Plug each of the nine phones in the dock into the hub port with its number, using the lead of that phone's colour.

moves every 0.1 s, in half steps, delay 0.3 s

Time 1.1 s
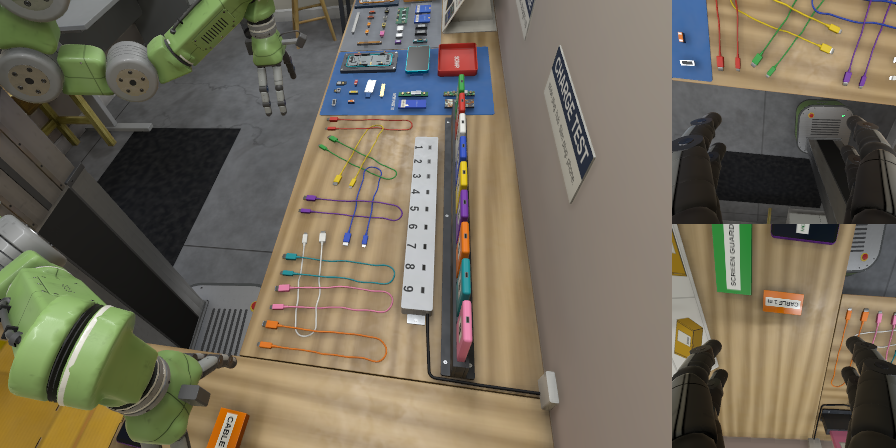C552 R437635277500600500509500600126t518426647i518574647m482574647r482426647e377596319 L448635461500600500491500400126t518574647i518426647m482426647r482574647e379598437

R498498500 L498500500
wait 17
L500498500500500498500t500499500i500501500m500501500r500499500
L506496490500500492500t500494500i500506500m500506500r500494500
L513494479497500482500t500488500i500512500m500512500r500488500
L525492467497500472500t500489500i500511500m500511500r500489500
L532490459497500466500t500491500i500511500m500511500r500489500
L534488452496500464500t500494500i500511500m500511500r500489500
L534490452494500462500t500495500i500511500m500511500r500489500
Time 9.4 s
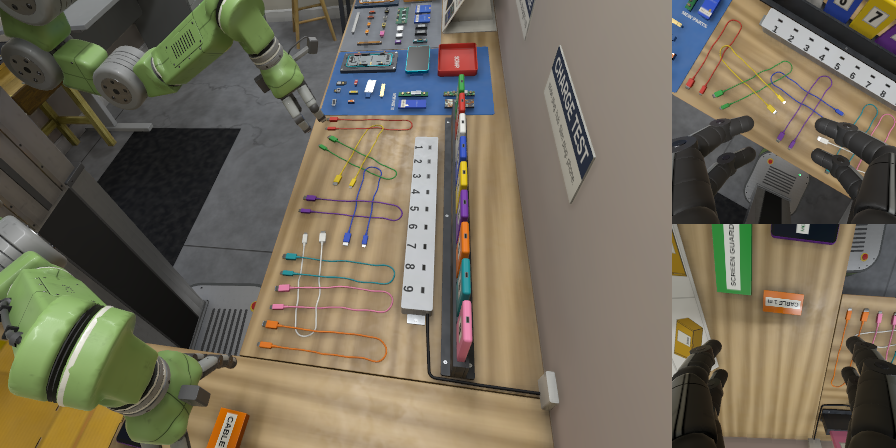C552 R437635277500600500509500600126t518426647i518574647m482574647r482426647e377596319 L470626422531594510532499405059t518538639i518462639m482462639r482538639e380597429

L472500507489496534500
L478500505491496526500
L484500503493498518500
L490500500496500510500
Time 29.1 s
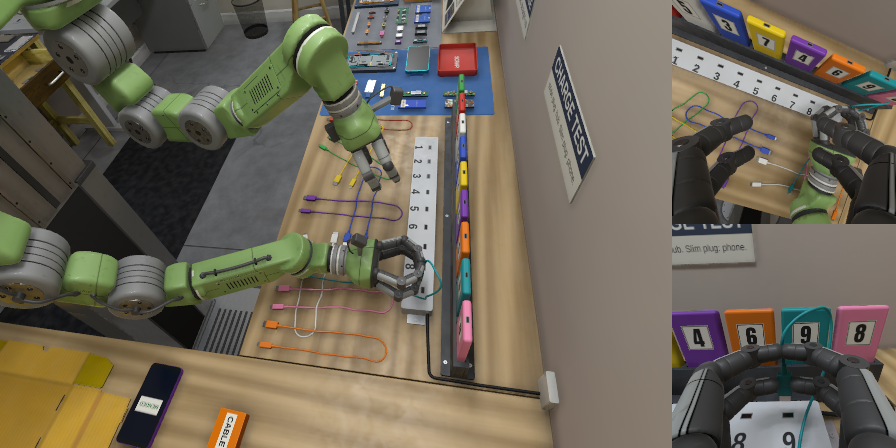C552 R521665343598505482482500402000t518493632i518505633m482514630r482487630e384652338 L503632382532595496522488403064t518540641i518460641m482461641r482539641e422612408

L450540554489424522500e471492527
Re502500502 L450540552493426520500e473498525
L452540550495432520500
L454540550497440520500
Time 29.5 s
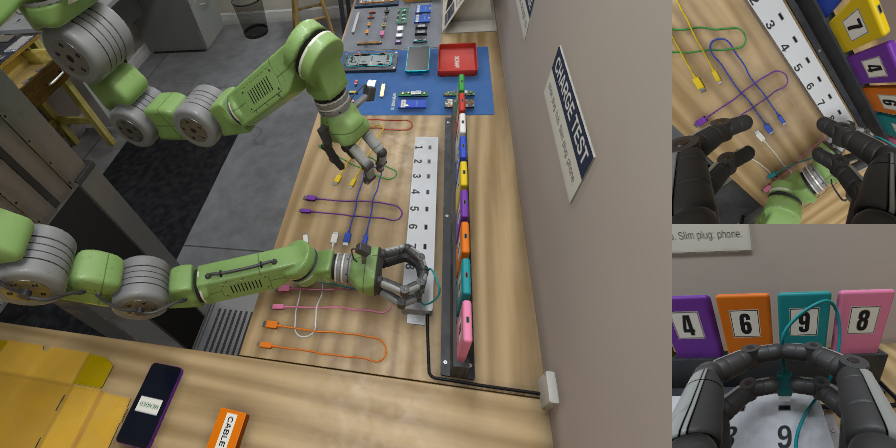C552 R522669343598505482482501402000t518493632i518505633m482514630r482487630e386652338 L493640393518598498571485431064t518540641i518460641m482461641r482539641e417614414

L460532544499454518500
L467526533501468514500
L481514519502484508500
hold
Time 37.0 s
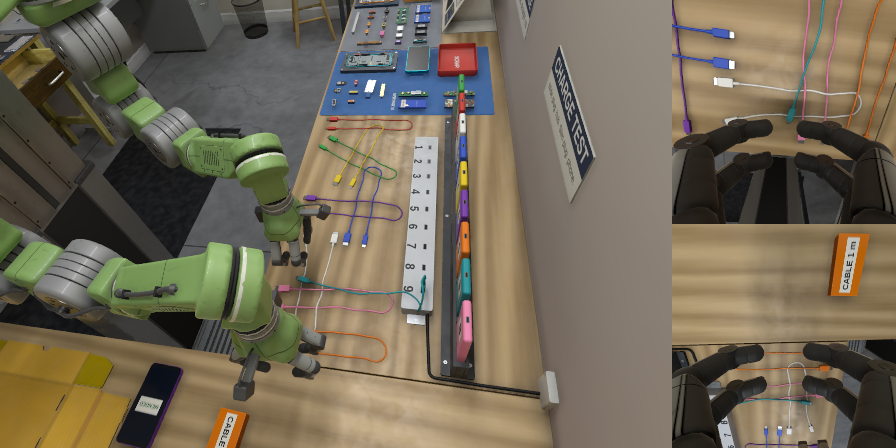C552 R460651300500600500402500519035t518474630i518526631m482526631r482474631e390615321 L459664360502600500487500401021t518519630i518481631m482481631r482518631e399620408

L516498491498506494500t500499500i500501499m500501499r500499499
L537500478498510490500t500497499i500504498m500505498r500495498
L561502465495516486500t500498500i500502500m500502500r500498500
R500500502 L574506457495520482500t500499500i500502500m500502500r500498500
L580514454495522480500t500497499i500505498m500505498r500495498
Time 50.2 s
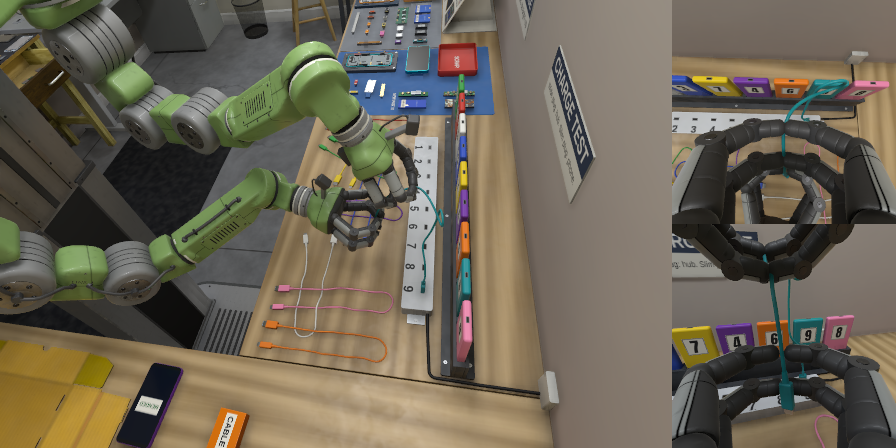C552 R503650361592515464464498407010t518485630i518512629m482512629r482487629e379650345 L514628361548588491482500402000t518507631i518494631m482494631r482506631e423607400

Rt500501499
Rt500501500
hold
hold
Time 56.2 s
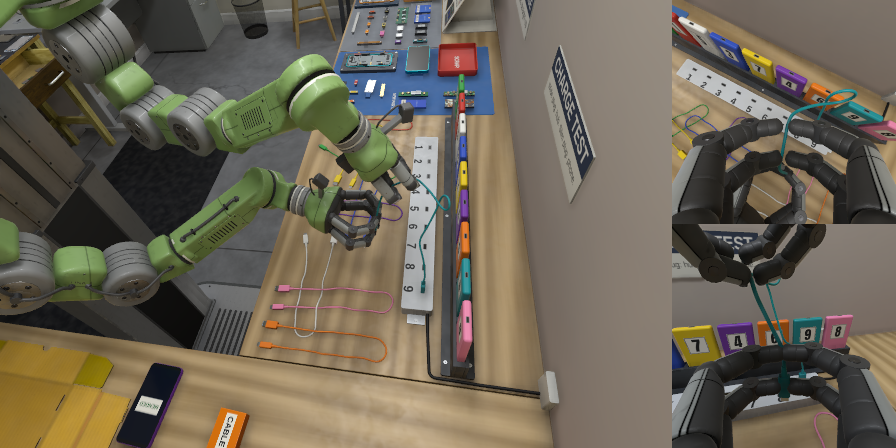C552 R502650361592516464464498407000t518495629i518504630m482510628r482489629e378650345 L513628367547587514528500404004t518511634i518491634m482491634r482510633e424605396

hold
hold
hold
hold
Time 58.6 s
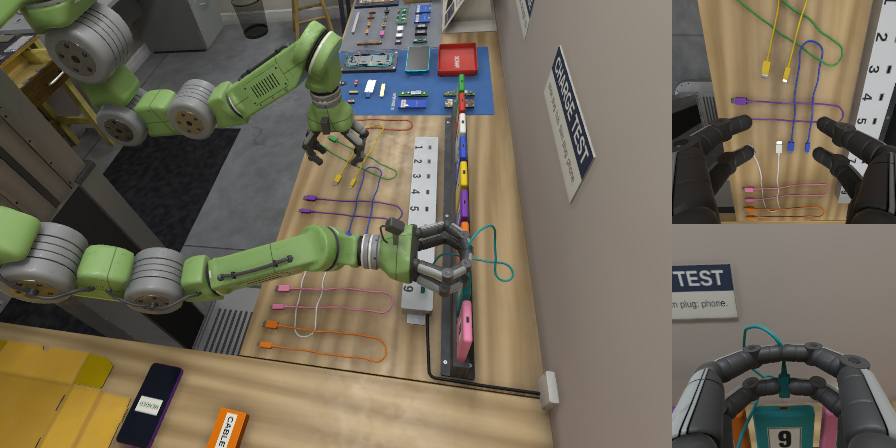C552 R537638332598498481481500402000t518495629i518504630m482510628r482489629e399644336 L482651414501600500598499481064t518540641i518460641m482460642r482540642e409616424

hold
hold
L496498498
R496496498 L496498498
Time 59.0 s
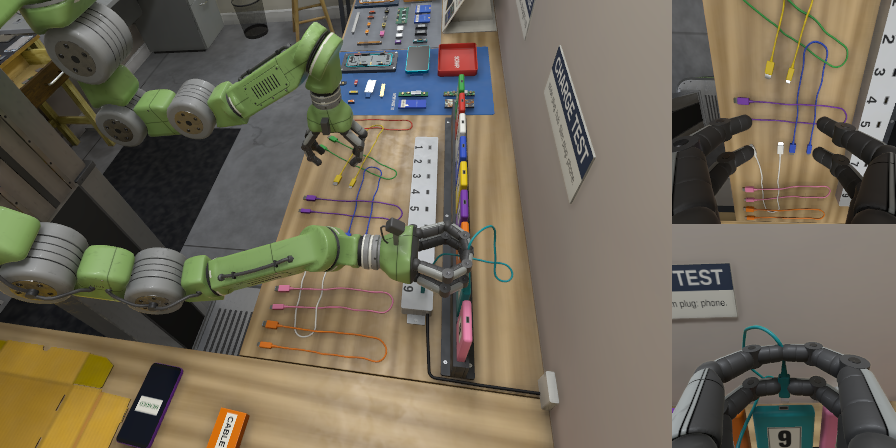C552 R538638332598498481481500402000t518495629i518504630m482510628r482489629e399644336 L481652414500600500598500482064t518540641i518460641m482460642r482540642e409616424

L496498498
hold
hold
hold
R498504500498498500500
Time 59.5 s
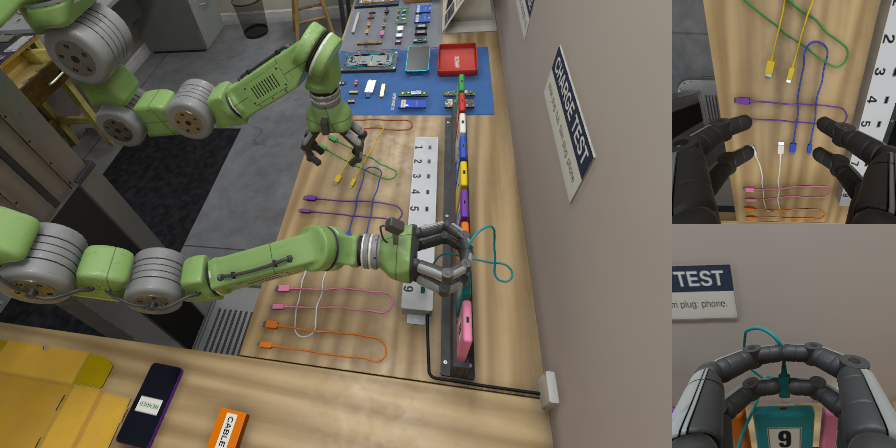C552 R537638332598498481481500402000t518495629i518504630m482510628r482489629e399644336 L481651414500600500598500482064t518540641i518460641m482460642r482540642e409616424

R498510502
R500512502498498500500
R500508502
R500506500500498500500
R500506500
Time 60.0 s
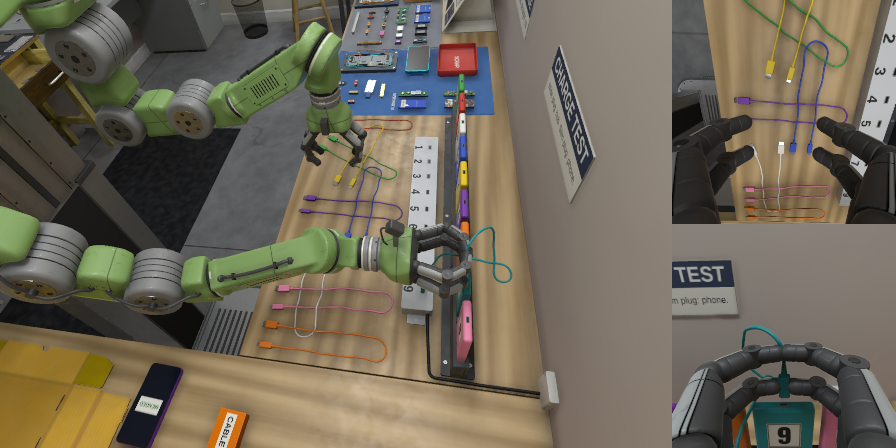C552 R537640332598498482482499402000t518495629i518504630m482510628r482489629e399644336 L481651414500600500598500482064t518540641i518460641m482460642r482540642e409616424

R502504498
R502504498
R502504498
R502504498
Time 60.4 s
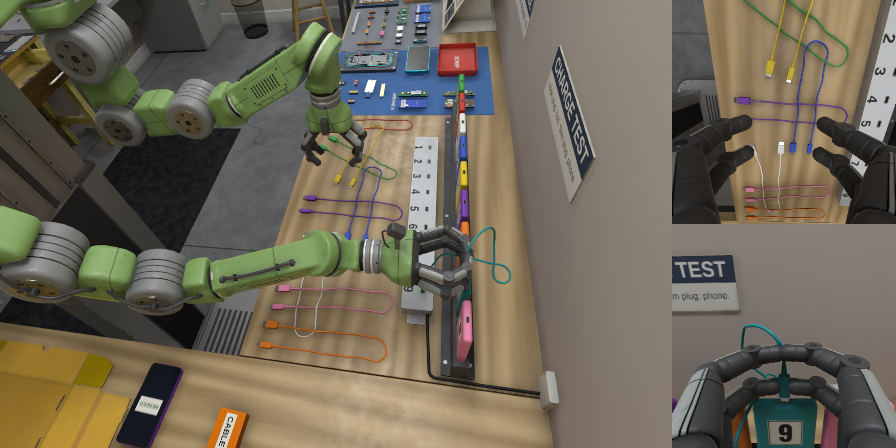C552 R538642332599498483483499401000t518495629i518504630m482510628r482489629e399645336 L481651414500600500598500482064t518540641i518460641m482460642r482540642e409616424

R498508500
R496514500
R496518500
R496522498
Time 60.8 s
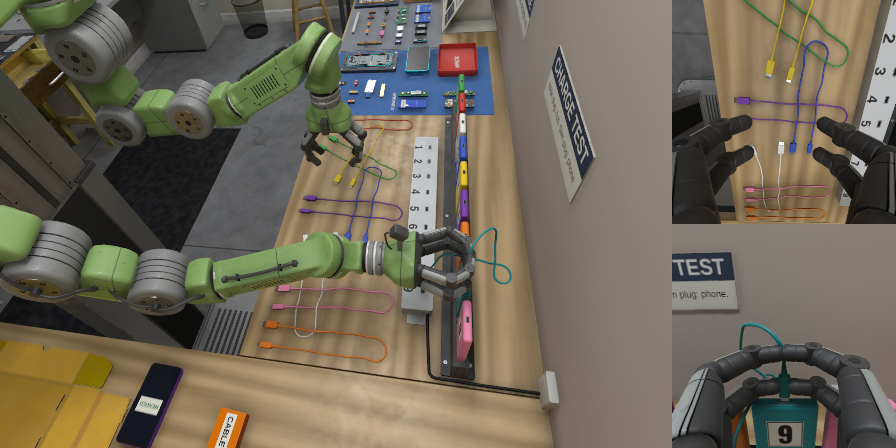C552 R539643332599498483483499401000t518495629i518504630m482510628r482489629e400645336 L481651414500600500598500482064t518540641i518460641m482460642r482540642e409616424

R496526498
R498530498
hold
hold
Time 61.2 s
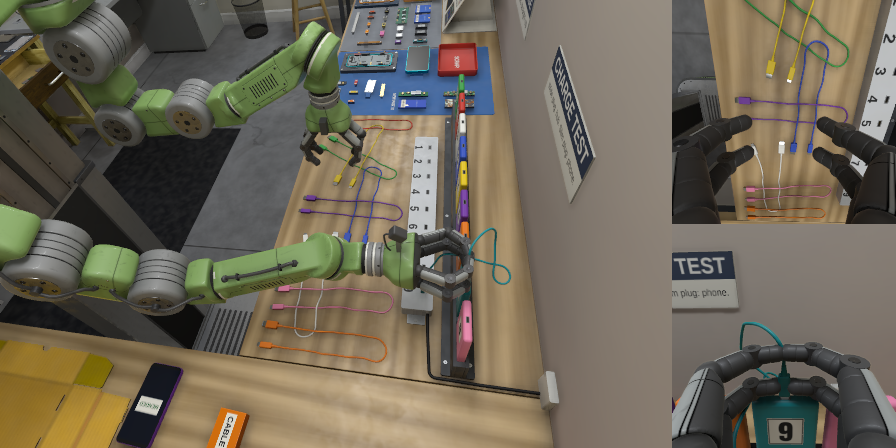C552 R539643332599497484484499401000t518495629i518504630m482510628r482490629e400645336 L480651414500600500598500482064t518540641i518460641m482460642r482540642e409616424

hold
hold
R494514498t500520483i500469472m500471477 Lt500498497i500503496m500503496r500497496
R494506498t500513489i500478482m500478485r500523484 Lt500493493i500509489m500508489r500492489
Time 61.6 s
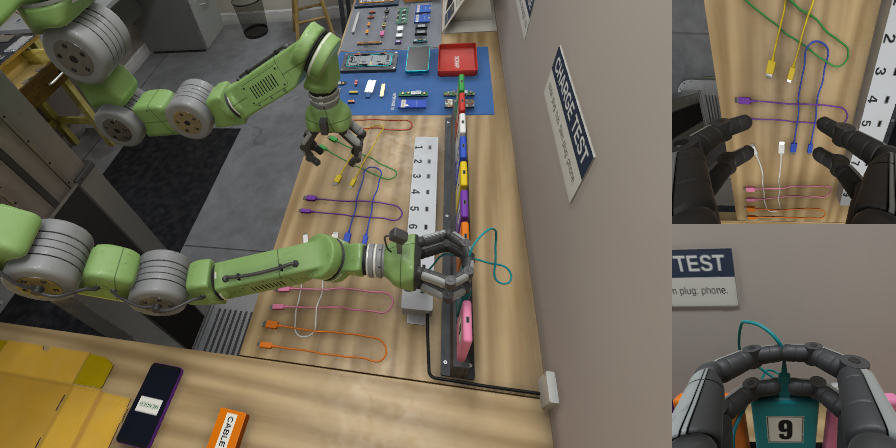C552 R539644332599497484484499401000t518495629i518504630m482510628r482490629e401646336 L480651414500600500598500482064t518540641i518460641m482460642r482540642e409616424

R496504498t500497498i500498495m500495497r500505496 Lt500488490i500512490m500512490r500488490
R496500498t500496501i500505501m500499502r500501501 Li500511494m500511494r500489494
R496498500t500490501i500514501m500506502r500494501 Li500510498m500510498r500490498
R494496500t500484501i500520502m500513502r500488501 Lt500497499i500505500m500506499r500494499
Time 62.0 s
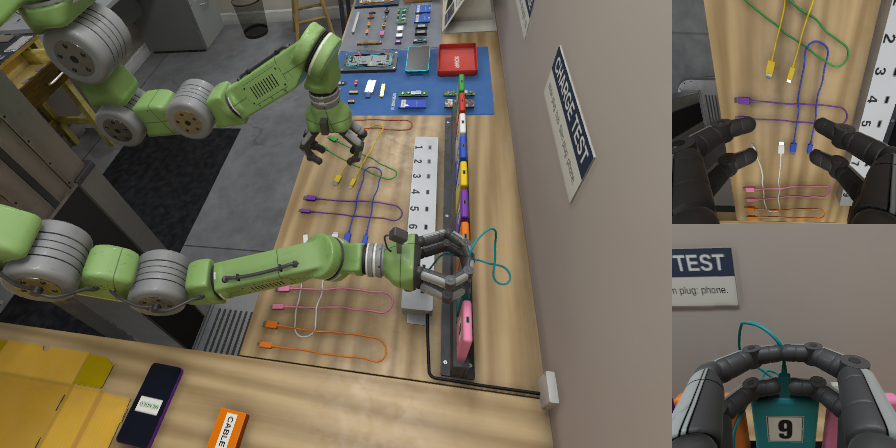C552 R539644332599498484484499401000t518494630i518504630m482511628r482489629e400645336 L481651414500600500598500482052t518535636i518467634m482466635r482533634e409616424

R480492503t500481501i500527500m500520500r500480500 Lt500497500i500505500m500506500r500495500
R464488506500500500500t500484502i500520502m500519502r500481502 Lt500494500m500503500r500497500
R450488508500500502500t500487507i500516509m500517509r500483509e458512500 Lt500497499i500502499m500502499r500498499
R444486508502500506500t500489510i500509511m500511510r500489510e454512500 Lt500496498i500505497m500504497r500495497
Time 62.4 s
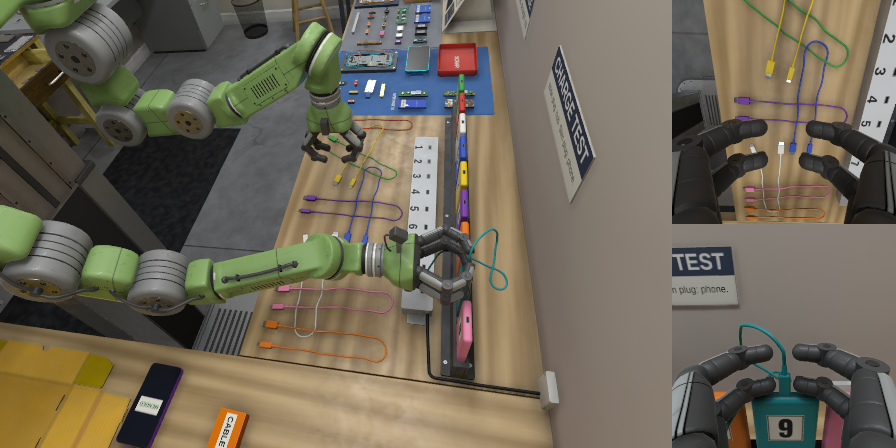C552 R538644332599498483483499401024t518479631i518520630m482520631r482481631e400645336 L481651414500600500598500482034t518527631i518477631m482477631r482523631e409616424

R446488508505502516500m500505507 Lt500497500i500501500m500501500r500499500
R450494508505502528500r500499503 Lt500499500i500502500m500503500r500498500
R454498510508502536500 Lt500499501i500498501m500499501r500502501
R456496510508502538500 Li500499501
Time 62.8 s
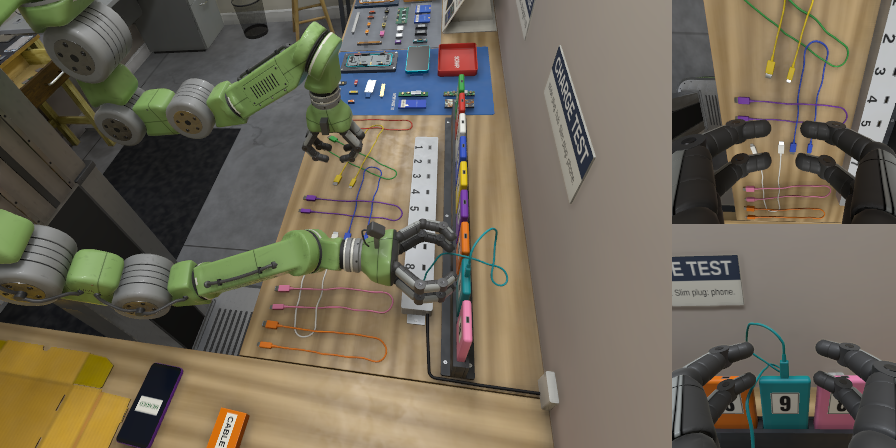C552 R530642334599501483483499401060t518463638i518539638m482539639r482461638e391647336 L481651414500600500598500482026t518522630i518480630m482480630r482520630e409616424

R456496506508502538500
R454498502510502538500 Lr500501501
R452502494516506537500
R449502488524512535500 L496500496500502500500
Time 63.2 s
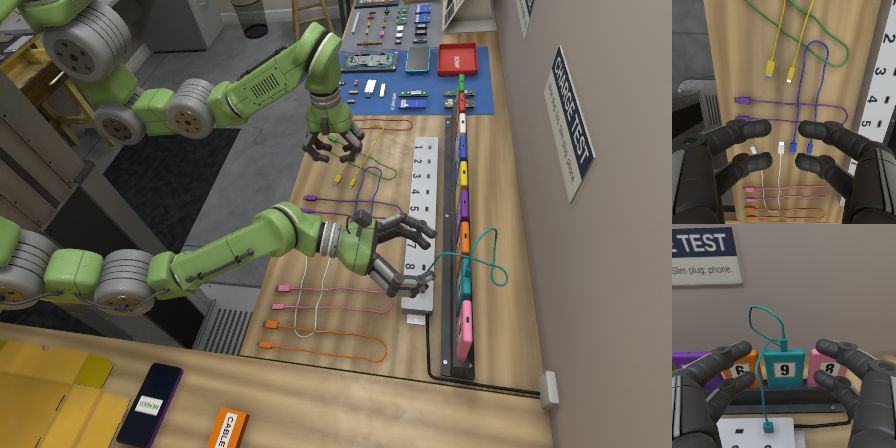C552 R519642336595527483482500402064t518460642i518540642m482540641r482460641e385643336 L481651414500600500598500482024t518520630i518480630m482481630r482520630e409616424

R447502480531520533500 L487504479500512500500
R445504472539528530500t500502497i500497496m500497496r500503496 L476512459500524500500
R442504464543536530500t500506492i500492489m500492489r500508489 L465520435498538502500
R440506461545542528500t500511490i500489490m500488490r500512490 L456524418498550502500
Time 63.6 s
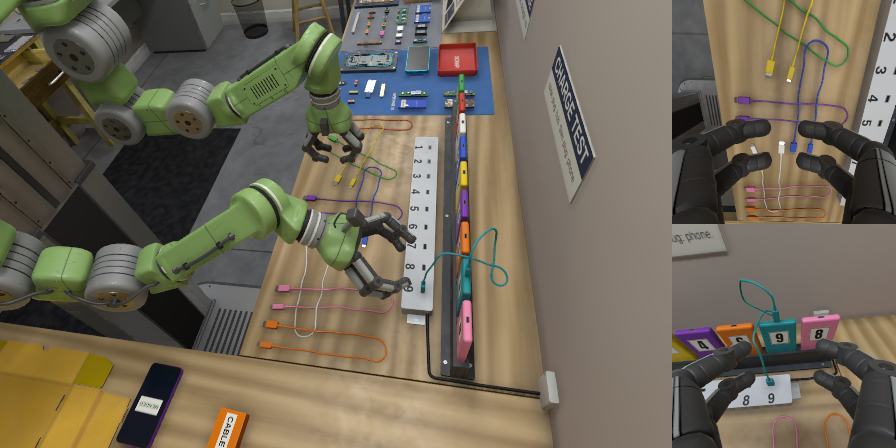C552 R509643335585550483478506403064t518460641i518540642m482540641r482460641e384638336 L480652414500600500598500482024t518520631i518480631m482480630r482521631e409616424

R440508461545546528500t500509493i500490494m500491494r500510494 L452526410498562502500
R440508461543548530500t500506496i500497498m500497498r500503498 L450530408498570502500
R440508461539550530500t500503499i500497499m500498500r500502500 L452530408496572502500
R440508461535554530500t500499503i500494498m500495498r500505498 L452530408496572502500
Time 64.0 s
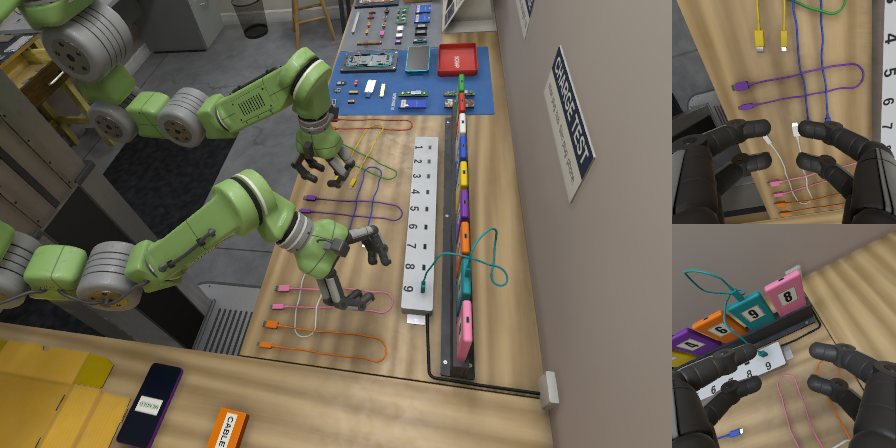C552 R497645329568571484453526416049t518467634i518532633m482531632r482469632e385634334 L474655402499600500590501457024t518520631i518480631m482480630r482521631e405618420

R442508460533556531500t500504502i500482493m500482493r500518493 L452532408496572502500
R442508460531556531500t500502499i500500501m500500501r500500501 L452534410494570502500
R440510461527558531500i500505502m500505502r500495502 L452538412494566502500
R440508461523558533500i500509503 L454542414496560502500
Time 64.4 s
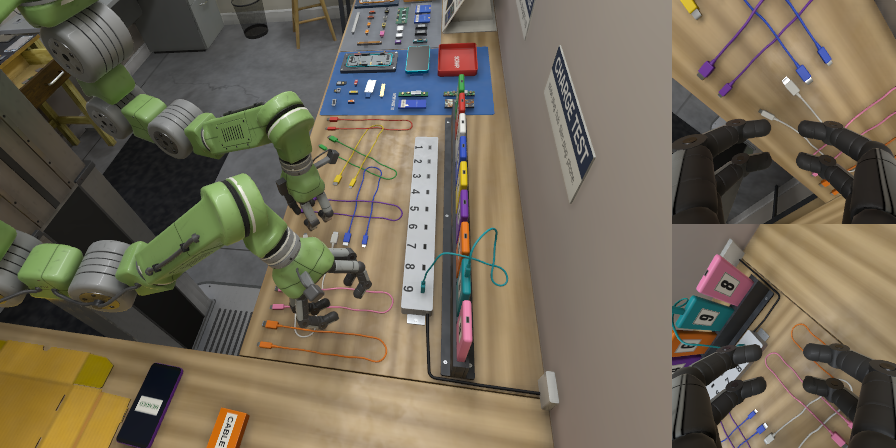C552 R483648321543589488419533452036t518472633i518524630m482525629r482476630e387629331 L463663379497600500551501414024t518520631i518480631m482480630r482521631e400621415

R442508460519554533500 L459550422496550500500
R446508462515546533500 L465558435496540500500
R457508470511536528500 L478556461496526500500
R469506479507526520500 L491548484496512500500
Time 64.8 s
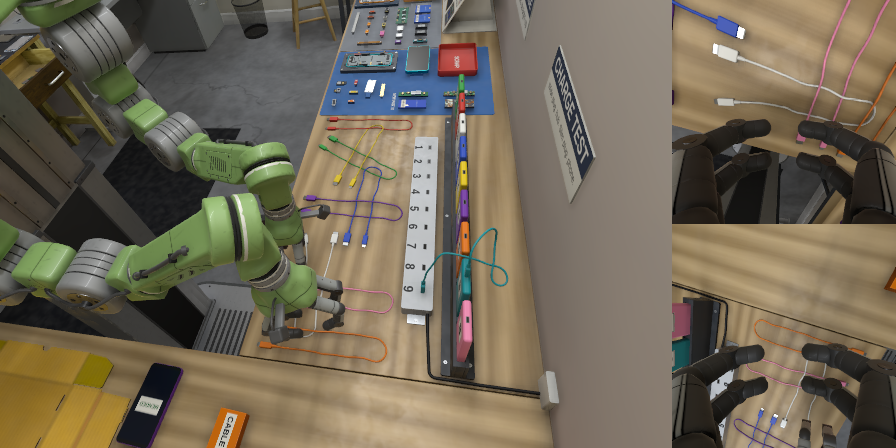C552 R470650313519598495402518494034t518475631i518525630m482525630r482475630e389623327 L454672360495600500506500400024t518520631i518480631m482480630r482521631e398624409

R482502491503514512500 L498528498496504500500
hold
hold
hold
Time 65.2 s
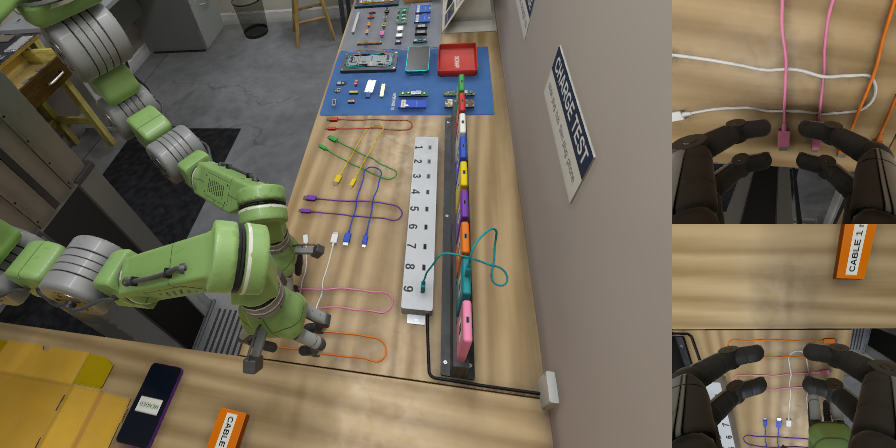C552 R461651307501600500402501518036t518474631i518526630m482526630r482474630e390615324 L450683352494600499489498401024t518520631i518480631m482480630r482521631e398629406

hold
hold
R500500500 L500500504
R500502500 L502500504
hold
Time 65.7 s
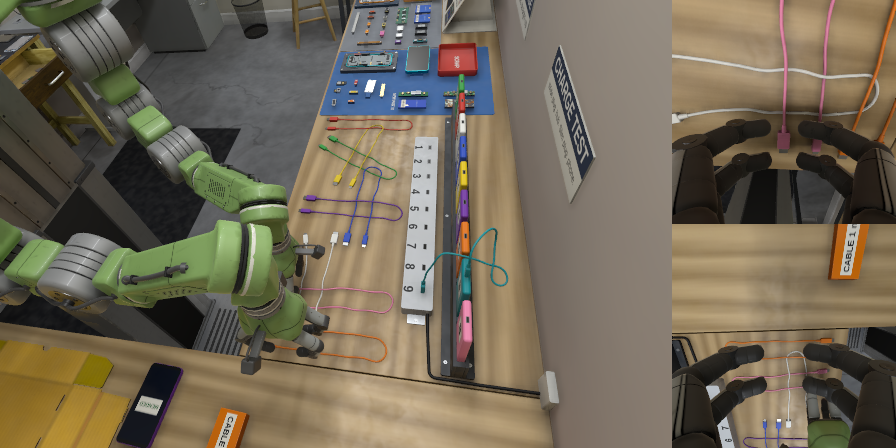C552 R461651307500600500402500519036t518474631i518526630m482526630r482474630e390614324 L450683353494600498489497401024t518520631i518480631m482480630r482521631e397630406

hold
R498498502
hold
L498502500500500496500
L500508500500500490500
L500516500497500484500
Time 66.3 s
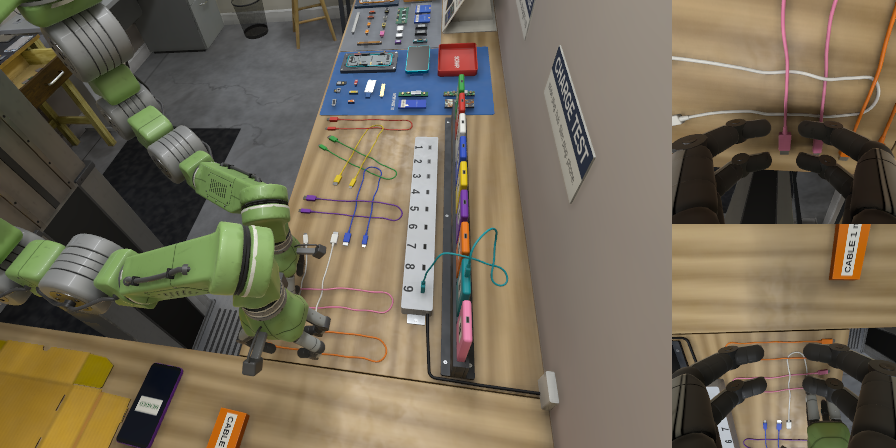C552 R461652307500600500402500519036t518474631i518526630m482526630r482474630e391615324 L451683353494600498489497401024t518520631i518480631m482480630r482521631e398630406

L500526500497500480500
L500528498497498484500
L500528500498500492500
L500520502498500496500t500495500i500505500m500504501r500495500
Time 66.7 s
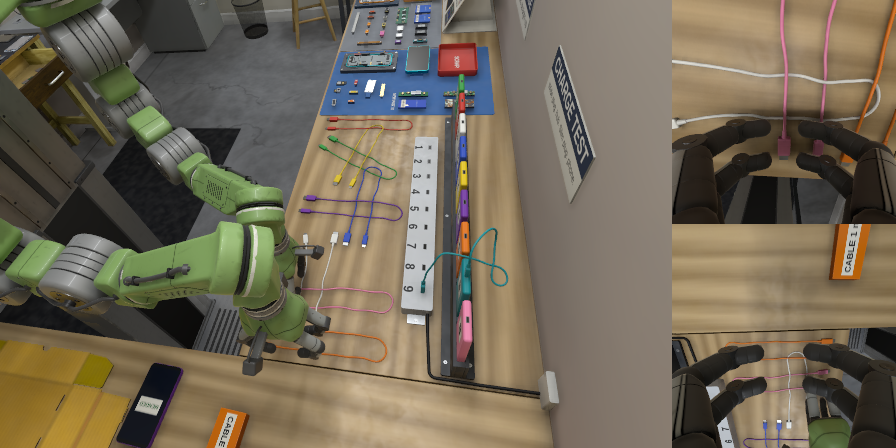C552 R461652307500600500402500519036t518474631i518526630m482526630r482474630e391615324 L451685353501600497489498401024t518520631i518480631m482480630r482521631e395633407

L500514502
Lt500496500i500505500m500505500r500495500
Lt500497500i500505500m500505500r500495500
Li500505500m500505500r500495500
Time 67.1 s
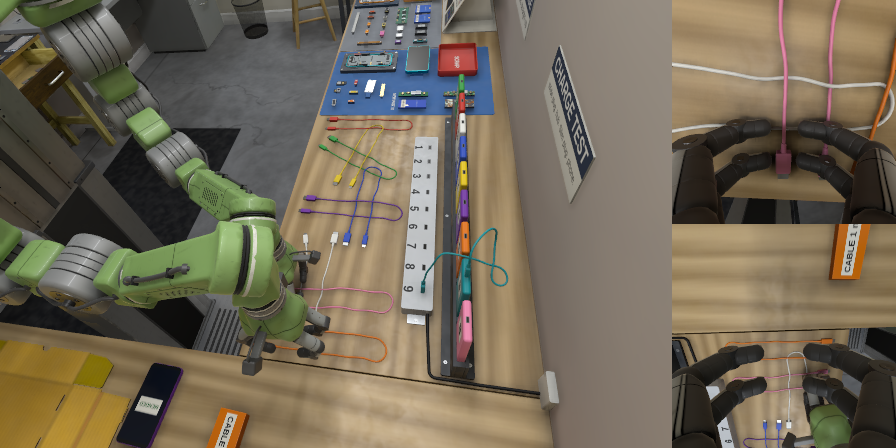C552 R461652307500600500402500519036t518474631i518526630m482526630r482474630e391615324 L452691352508600496489497401022t518519631i518481631m482481630r482520631e392637409

Lt500497500i500505500m500505500r500495500
Lt500497500i500505500m500499500r500500499
Lt500496500i500505500
Lt500496500i500505500
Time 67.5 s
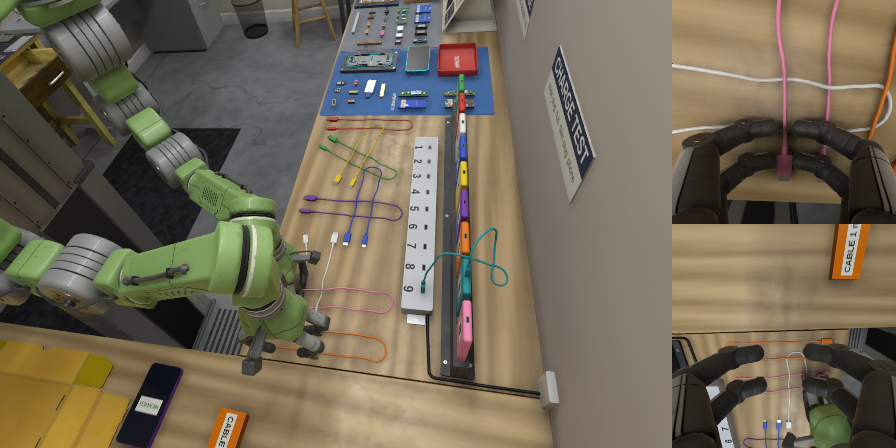C552 R461652307500600500402500519036t518474631i518526630m482526630r482474630e391615324 L452691352509600495489496401010t518514631i518487631m482486631r482516631e392637409

Lt500496500i500504500
Lt500496500i500505500r500501501
Lt500496500i500506500
Lt500495499i500506499
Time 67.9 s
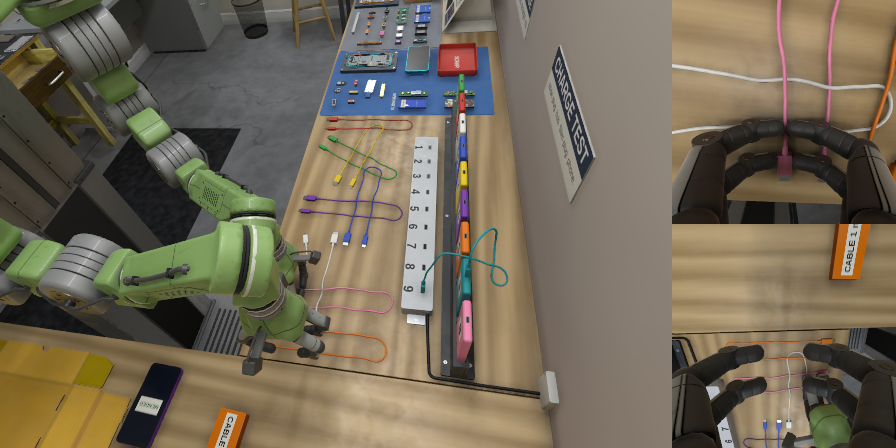C552 R461652307500600500402500519036t518474631i518526630m482526630r482474630e391615324 L452691352509600495489496401002t518510631i518492631m482486630r482517630e392637409

Lt500495496i500509494m500507497r500493497
Lt500486488i500522482m500520488r500479488
Lt500478480i500531469m500530476r500470477
Lt500477479i500533466m500531474r500468476
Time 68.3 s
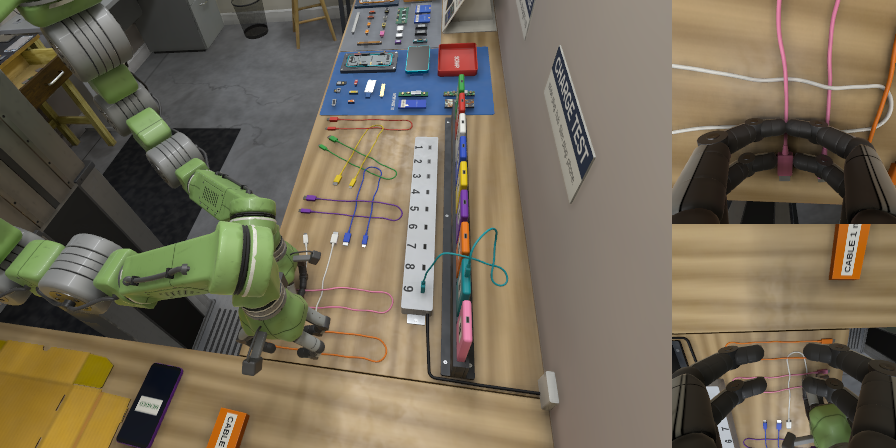C552 R461652307500600500402500519036t518474631i518526630m482526630r482474630e391615324 L452691352509600495489496401000t518508632i518495633m482486630r482517630e392637409

hold
hold
hold
L498484504
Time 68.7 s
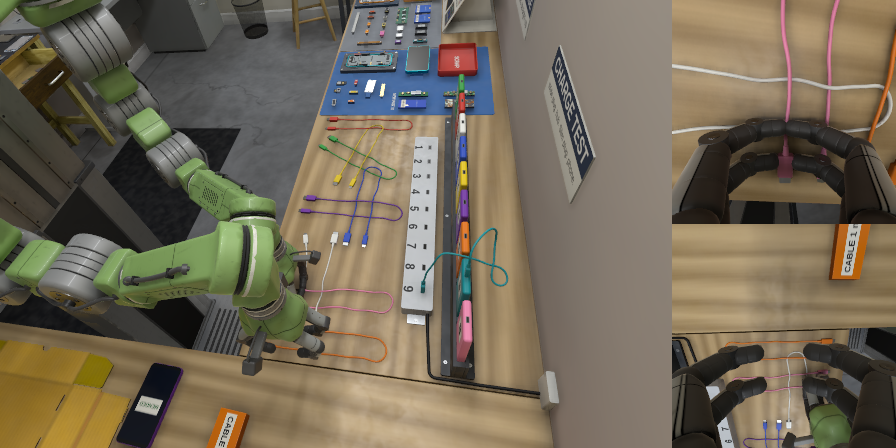C552 R461652307500600500402500519036t518474631i518526630m482526630r482474630e391615324 L452691352509600495489496401000t518507631i518495632m482488629r482516629e392637409

L500460504502500498500
L514436503499500488500t500477480r500468475
L526430505499502478500
L536442504497502470500
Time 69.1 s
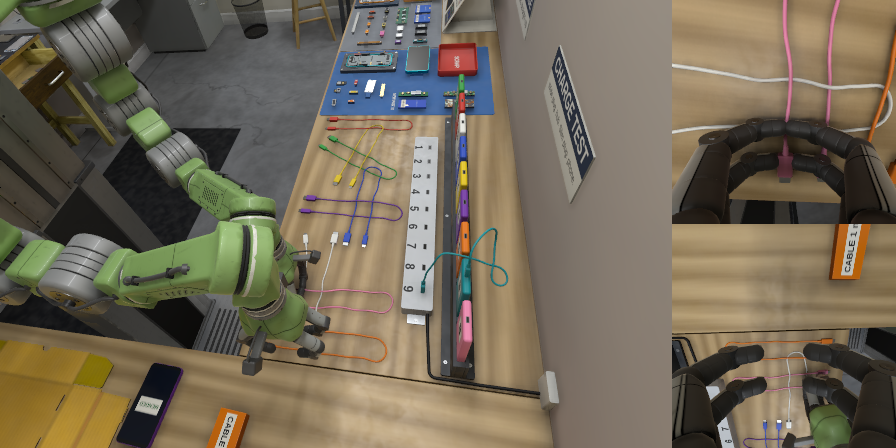C552 R461652307500600500402500519036t518474631i518526630m482526630r482474630e391615324 L452690352508600495489496401000t518507631i518496632m482488630r482515629e392636409

L542460506497502466500t500477479
L546470506496502464500
L546470506496502462500
L546470506496502462500
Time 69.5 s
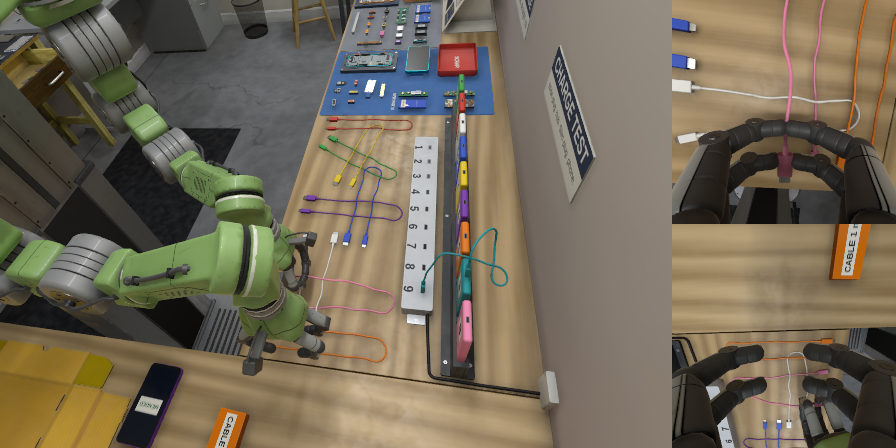C552 R461652307500600500402500519036t518474631i518526630m482526630r482474630e391615324 L457677353522597494488497401000t518507631i518495632m482488630r482515630e391634410

L546472508494502462500
L546472508494502462500
L544474508496502462500
L546474506496502462500
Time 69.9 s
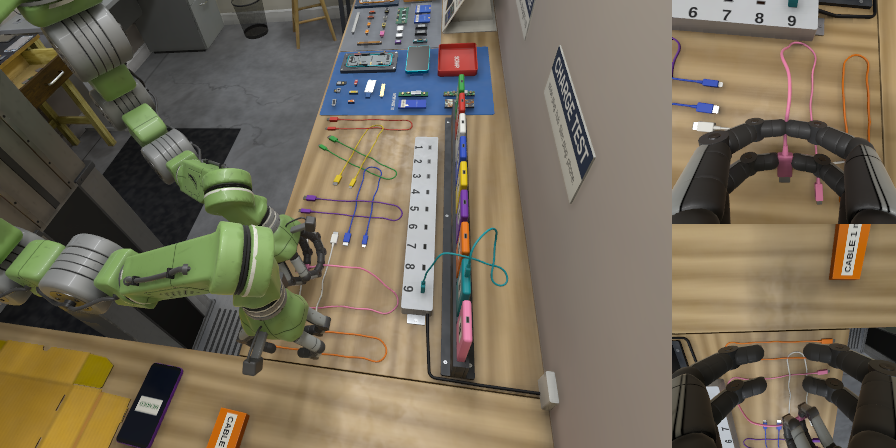C552 R461652307500600500402500519036t518474631i518526630m482526630r482474630e391615324 L468671354547588491486498401000t518507631i518495632m482488630r482515630e388637413

L548476506494502462500
L550480506494502462500
L550484506494502462500
L552488508494500462500
